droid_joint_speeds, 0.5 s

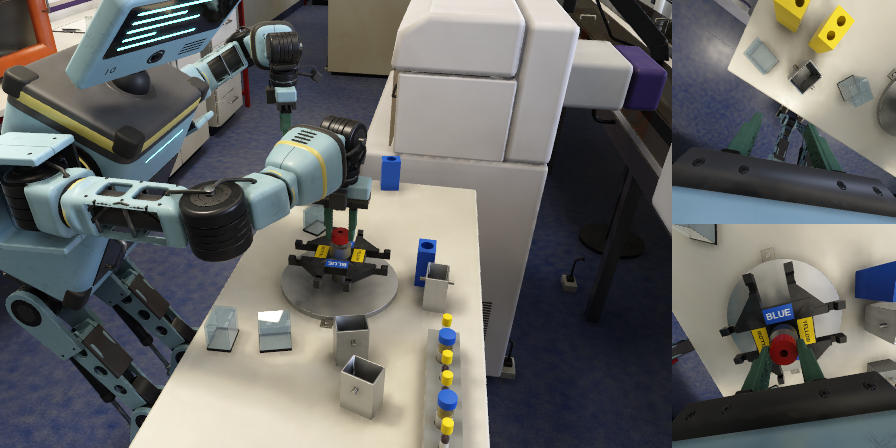R joints 120 14 -84 82 92 -97 -22, 535 -28 128, 0 0 -100, 100 0 0, 34. L joints 150 77 -98 135 112 -101 81, 330 321 194, 0 0 -100, 36 -93 0, 59. Torso joints 399. Base. Camera 695 -970 727, -15 84 -52, 98 18 1

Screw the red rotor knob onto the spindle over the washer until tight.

[0.05, 0.00, -0.04, 0.00, 0.04, 0.02, 2.04, 0.77, 0.01, 0.00, 0.01, 0.00, 0.01, -0.01, 0.00, 0.46, -0.003, 0.000, 0.000, 0.000]
